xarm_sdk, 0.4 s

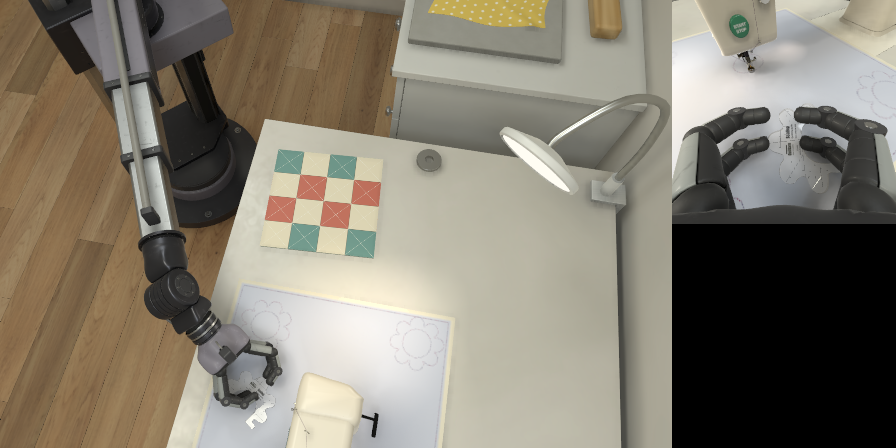R 995 -185 22, 81 17 -55, 21 -98 0, 22, tips 18 -21 129, 18 18 128, -18 25 130, -18 -25 130. Camera 1199 -146 1060, -36 23 -91, 56 83 -1
arm.set_servo_cartesian([994.6, -185.3, 21.8, -180.0, -56.3, 12.0])
arm.set_gripper_position(150)
arm.move_thumb(18.4, -20.5, 128.7)
arm.move_index(18.4, 17.7, 127.6)
arm.move_middle(-18.4, 24.7, 129.9)
arm.move_ring(-18.4, -24.5, 130.0)

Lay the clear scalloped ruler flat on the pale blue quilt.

arm.set_servo_cartesian([994.6, -185.2, 21.6, -179.8, -56.5, 11.8])
arm.set_gripper_position(320)
arm.move_thumb(18.4, -31.8, 130.9)
arm.move_index(18.4, 32.2, 131.2)
arm.move_middle(-18.4, 33.0, 130.9)
arm.move_ring(-18.4, -33.1, 131.0)
